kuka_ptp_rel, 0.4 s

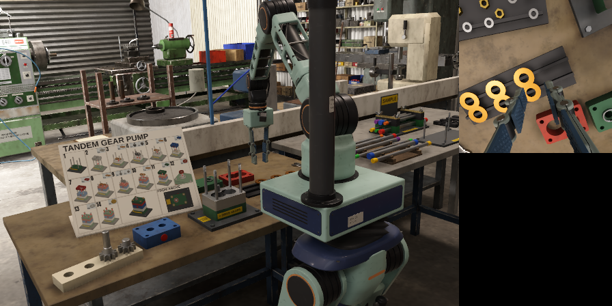R joints 14 42 -8 91 8 48 -15, 542 -183 129, -1 1 -100, 19 98 0, 33. Torso joints 425. Base. Camera -723 800 608, 80 -54 -27, -57 -82 -5

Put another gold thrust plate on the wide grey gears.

PTP_REL {A1 3.61, A2 7.28, A3 2.45, A4 -4.49, A5 -1.25, A6 -2.99, A7 -8.53}
